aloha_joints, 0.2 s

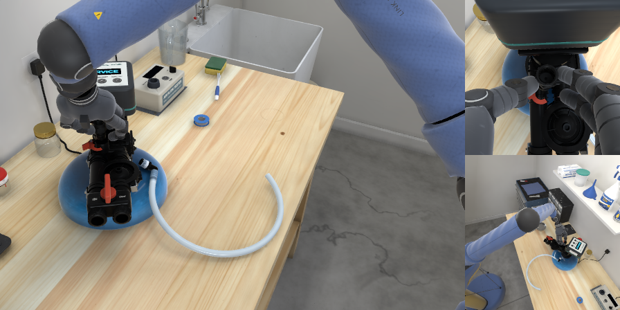R joints -27 137 -1 96 -73 11 -51, 624 -826 253, -15 -52 -84, -96 29 -1, 25, tips 0 -16 175, 15 27 183, -15 35 178. Torso joints 685. Camera 720 62 869, -35 -71 -62, -92 39 7
[-0.478, 2.384, -0.012, 1.679, -1.270, 0.199, -0.890, 0.16, 0.000, -0.016, 0.175, 0.015, 0.027, 0.183, -0.015, 0.035, 0.178, 0.685]

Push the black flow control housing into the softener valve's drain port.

[-0.480, 2.382, -0.013, 1.679, -1.268, 0.197, -0.890, 0.06, 0.000, -0.004, 0.170, 0.015, 0.009, 0.178, -0.015, 0.035, 0.178, 0.684]
